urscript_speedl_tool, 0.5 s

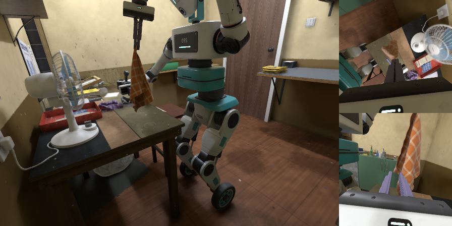R -155 219 839, 65 3 -76, -76 0 -65, 26. L -150 -8 796, -19 98 -5, -95 -20 -24, 2. Base. Camera 1134, -2 38 93, 100 6 0

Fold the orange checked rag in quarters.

speedl(in_tool([0.000, 0.001, 0.005, 0.01, 0.00, 0.00]), a=5) # right
rq_move(204) # right
speedl(in_tool([0.000, 0.000, 0.000, 0.00, 0.00, 0.00]), a=5) # left
rq_move(250) # left
set_base([0.000, 0.000, 0.000])
